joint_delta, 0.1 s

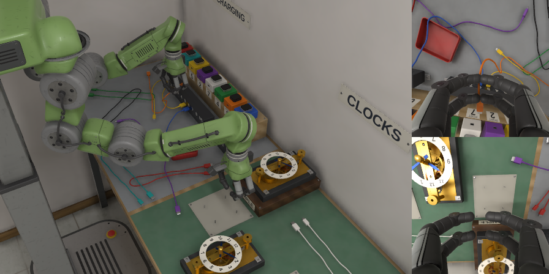R joints 33 -16 77 50 123 144 0, 432 -422 947, 0 1 -100, 0 100 1, 16, tips 18 -16 130, 18 16 130, -18 16 131, -18 -16 131. L joints -12 -5 59 62 105 165 38, 496 109 950, -3 0 -100, -20 98 1, 0, tips 18 6 133, 18 -5 133, -18 -7 130, -18 8 130. Torso joints 750. Base. Camera -67 -1144 1966, 36 64 -68, 87 -49 -1

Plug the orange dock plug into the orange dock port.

R500500500500500500499501t500500500i500500501m500500500r500499500 L448643376460539472536500t500474474i500537460m500534467r500466468 B500500500
